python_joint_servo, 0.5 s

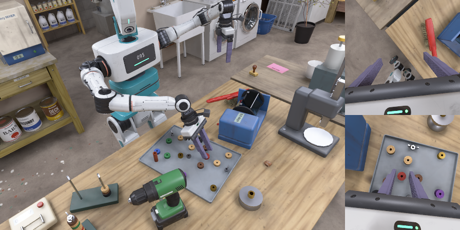R joints 94 22 -101 72 -100 62 42, 660 -103 44, 41 9 -91, 22 -98 0, 41. L joints 122 72 -93 102 106 -114 89, 387 399 230, 0 0 -100, 83 -56 0, 128. Torso joints 380. Base. Camera 1075 -649 832, -58 51 -64, 71 70 -9
right.servo_j([1.634, 0.385, -1.766, 1.260, -1.753, 1.085, 0.732])
right.gripper.move(0.041)
left.servo_j([2.122, 1.260, -1.631, 1.778, 1.847, -1.985, 1.552])
left.gripper.move(0.128)
torso.move(0.380)
base.move(0.000, 0.000, 0.000)

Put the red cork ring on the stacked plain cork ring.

right.servo_j([1.602, 0.383, -1.779, 1.256, -1.779, 1.054, 0.744])
right.gripper.move(0.024)
